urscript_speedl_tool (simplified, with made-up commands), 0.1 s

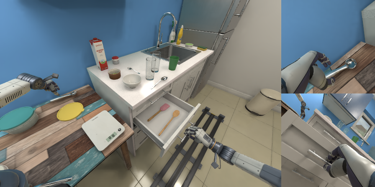R 315 659 337, -52 65 55, -46 -76 47, 0, tips 16 40 123, 21 53 125, 4 55 124, -13 57 121, -28 55 109. L -603 464 555, 2 98 18, 55 14 -82, 41, tips 15 -19 124, 24 -75 125, 6 -75 125, -10 -40 66, -21 -39 60. Base. Head 12 41. Camera 693, 0 66 75, 100 0 0

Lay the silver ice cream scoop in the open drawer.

right: speedl(in_tool([0.000, 0.000, 0.000, 0.00, 0.00, 0.00]), a=5)
right: rq_move(255)
right: set_thumb([0.000, 0.000, 0.000])
right: set_index([0.000, 0.000, 0.000])
right: set_middle([0.000, 0.000, 0.000])
right: set_ring([0.000, 0.000, 0.000])
right: set_little([0.000, 0.000, 0.000])
left: speedl(in_tool([0.000, 0.000, 0.000, 0.00, 0.00, 0.00]), a=5)
left: rq_move(145)
left: set_thumb([0.000, 0.000, 0.000])
left: set_index([0.000, 0.000, 0.000])
left: set_middle([0.000, 0.000, 0.000])
left: set_ring([0.000, 0.000, 0.000])
left: set_little([0.000, 0.000, 0.000])
set_base([0.000, 0.000, 0.00])
set_head([0.00, 0.00])
